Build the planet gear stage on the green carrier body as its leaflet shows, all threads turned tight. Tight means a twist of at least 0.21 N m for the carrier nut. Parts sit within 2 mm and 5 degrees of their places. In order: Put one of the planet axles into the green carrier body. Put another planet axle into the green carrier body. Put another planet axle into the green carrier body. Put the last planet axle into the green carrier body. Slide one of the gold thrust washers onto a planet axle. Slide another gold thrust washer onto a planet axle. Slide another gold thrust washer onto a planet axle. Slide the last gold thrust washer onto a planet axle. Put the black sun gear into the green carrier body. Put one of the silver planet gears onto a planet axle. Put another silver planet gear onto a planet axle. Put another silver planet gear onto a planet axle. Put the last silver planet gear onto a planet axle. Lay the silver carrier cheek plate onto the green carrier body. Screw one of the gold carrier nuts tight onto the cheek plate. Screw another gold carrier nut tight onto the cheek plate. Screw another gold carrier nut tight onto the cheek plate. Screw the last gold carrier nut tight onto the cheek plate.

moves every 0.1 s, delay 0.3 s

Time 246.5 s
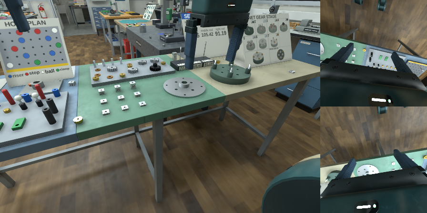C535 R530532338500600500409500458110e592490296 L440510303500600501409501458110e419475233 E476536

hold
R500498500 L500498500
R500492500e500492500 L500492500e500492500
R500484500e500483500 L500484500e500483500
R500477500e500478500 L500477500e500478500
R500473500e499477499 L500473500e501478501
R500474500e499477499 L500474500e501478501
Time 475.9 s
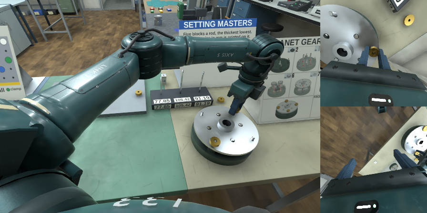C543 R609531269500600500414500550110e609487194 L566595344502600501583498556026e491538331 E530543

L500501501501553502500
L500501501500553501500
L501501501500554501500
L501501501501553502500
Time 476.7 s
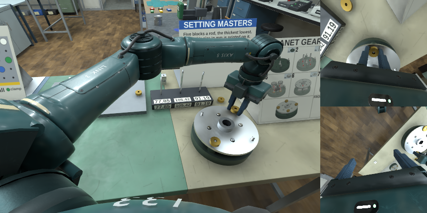C543 R609531269500600500414500550110e609487194 L566595344501600501556500417026e491539331 E530543

L501501500501553501500
L501501500501553501500
L501501500501554501500
L501501500500554501500
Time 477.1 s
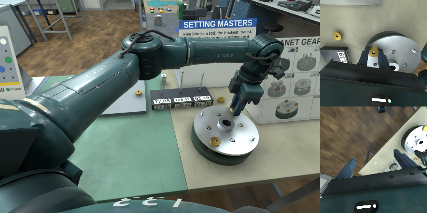C543 R609531269500600500414500550110e609487194 L566595344501600501481501402026e491539331 E530543

L501501500500554501500
L501501500500554501500
L501501500500553501500
L501501500501553502500
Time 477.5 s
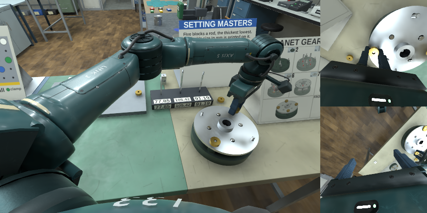C543 R609531269500600500414500550110e609487194 L566595344501600501417502444026e491539331 E530543

L500501500501554502500
L500501500500554502500
L500501500500554502500
L500501500501553502500
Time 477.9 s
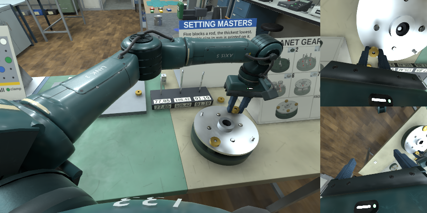C543 R609531269500600500414500550110e609487194 L566595344502600501402501519026e491539331 E530543

L500501500501550501500
L500501500501532501500
hold
hold
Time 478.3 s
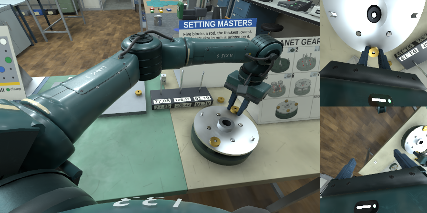C543 R609531269500600500414500550110e609487194 L566595344502600501444500583026e491539331 E530543

L500501500501500501500
hold
L500501500501500501512
L500501500501499501500
L500501500501494500500
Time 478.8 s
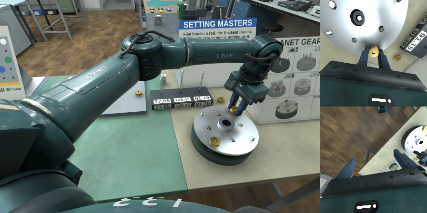C543 R609531269500600500414500550110e609487194 L566595344502600501470499595026e491539331 E530543

L500499500500476500500
L500499501500458499500
L501500500500449499500
L500500500500447499500
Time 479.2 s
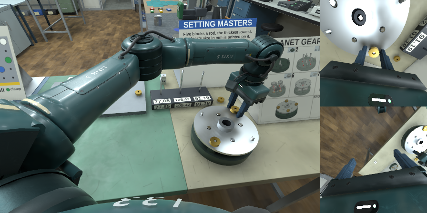C543 R609531269500600500414500550110e609487194 L566595344501600502463499593038e491539331 E530543

L500500500500447499500
L500500500500447499500
L500500500500447499500
L500500500500447499500
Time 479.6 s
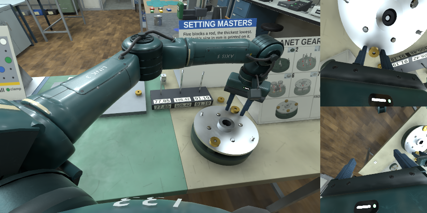C543 R609531269500600500414500550110e609487194 L566595344501600502410500544038e491539330 E530543

L500500500500447499500
L500500500500447499500
L500500500500448499500
L500500500500447499500
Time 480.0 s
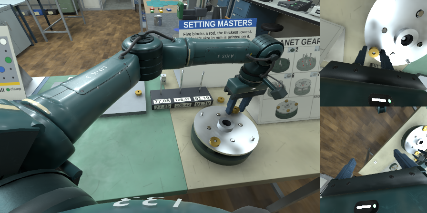C543 R609531269500600500414500550110e609487194 L566595344501600502405501467038e491539330 E530543

L500500500500447499500
L500500500500447499500
L500500500500447499500
L500500500500447499500
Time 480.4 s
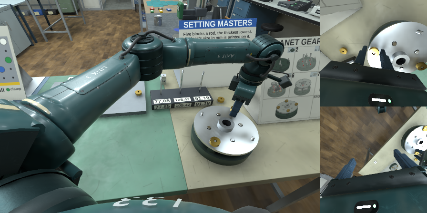C543 R609531269500600500414500550110e609487194 L566595344501600502455502410038e491539330 E530543

L500500500500447499500
L500500500500447499500
L500500500500447499500
L500500500500447499500
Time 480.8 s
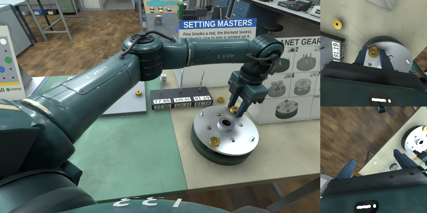C543 R609531269500600500414500550110e609487194 L566595344501600502531501405038e492539330 E530543

L500500500500447499500
L500500500500447499500
L500500500500447499500
Re499500500 L500500500500448499500e500496500
